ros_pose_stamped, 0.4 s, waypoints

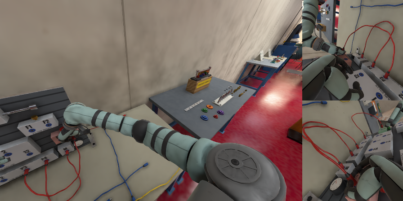R 589 52 158, 31 -19 -93, 8 98 -17, 2, tips 13 28 91, 15 48 93, 5 38 53. L 551 268 229, 57 14 -81, 0 98 17, 13, tips 14 -22 90, 14 -58 92, 6 -37 62. Base. Head -38 31. Camera 107 -53 638, 64 -52 -57, -61 -79 5
right_pose: {position: {x: 0.5891, y: 0.0517, z: 0.1576}, orientation: {x: 0.024, y: 0.983, z: -0.091, w: 0.160}}
right_gripper: {position: 0.0020}
right_thumb: {thumb_x: 0.0134, thumb_y: 0.0282, thumb_z: 0.0905}
right_index: {index_x: 0.0152, index_y: 0.0481, index_z: 0.0925}
right_middle: {middle_x: 0.0054, middle_y: 0.0377, middle_z: 0.0525}
left_pose: {position: {x: 0.5512, y: 0.2680, z: 0.2292}, orientation: {x: 0.027, y: 0.951, z: 0.083, w: 0.298}}
left_gripper: {position: 0.0126}
left_thumb: {thumb_x: 0.0142, thumb_y: -0.0221, thumb_z: 0.0902}
left_index: {index_x: 0.0142, index_y: -0.0576, index_z: 0.0917}
left_middle: {middle_x: 0.0055, middle_y: -0.0368, middle_z: 0.0620}
base: {forward: 0.0000, left: 0.0000, turn_left: 0.000}
head: {pan: -0.656, tilt: 0.541}

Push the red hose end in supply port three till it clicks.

right_pose: {position: {x: 0.6016, y: 0.0493, z: 0.1581}, orientation: {x: 0.028, y: 0.983, z: -0.090, w: 0.156}}
right_gripper: {position: 0.0000}
right_thumb: {thumb_x: 0.0163, thumb_y: 0.0453, thumb_z: 0.0794}
right_index: {index_x: 0.0185, index_y: 0.0311, index_z: 0.0805}
right_middle: {middle_x: 0.0054, middle_y: 0.0384, middle_z: 0.0530}
left_pose: {position: {x: 0.5504, y: 0.2677, z: 0.2297}, orientation: {x: 0.027, y: 0.951, z: 0.083, w: 0.298}}
left_gripper: {position: 0.0127}
left_thumb: {thumb_x: 0.0138, thumb_y: -0.0227, thumb_z: 0.0901}
left_index: {index_x: 0.0142, index_y: -0.0575, index_z: 0.0909}
left_middle: {middle_x: 0.0055, middle_y: -0.0368, middle_z: 0.0621}
base: {forward: -0.0001, left: 0.0000, turn_left: 0.000}
